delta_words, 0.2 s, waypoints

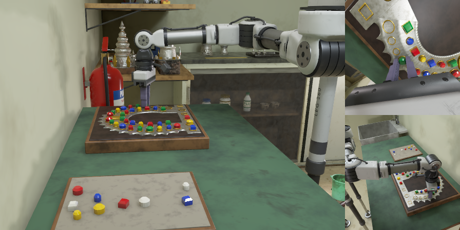R -95 307 1215, 0 100 1, -24 1 -97, 19. Base. Camera 364, 0 28 96, 100 -1 0

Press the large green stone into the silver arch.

R down 1 tipaway 0 open 8 B500500500
